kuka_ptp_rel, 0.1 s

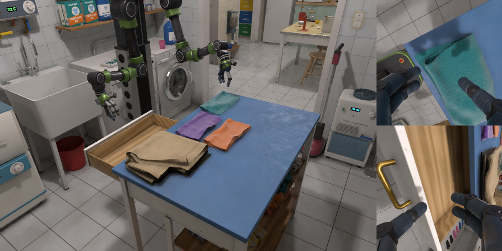R joints 87 -13 118 9 -103 -76, 215 -530 909, 74 -11 -66, 65 -10 75, 36, tips 0 -27 146, 12 26 147, -12 26 147. L joints -9 12 103 14 -78 160, 578 115 963, 0 0 -100, 86 -52 0, 57, tips 0 38 145, 12 -36 147, -12 -36 147. Torso joints 690. Base. Camera 1364 -1400 1638, -51 70 -51, 82 57 -3

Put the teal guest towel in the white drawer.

R: PTP_REL {A1 -3.19, A2 0.14, A3 0.38, A4 -0.18, A5 0.59, A6 6.81}
R: GRIP(38.7)
L: PTP_REL {A1 -0.02, A2 -0.05, A3 -0.05, A4 -0.31, A5 0.15, A6 0.42}
L: GRIP(57.3)
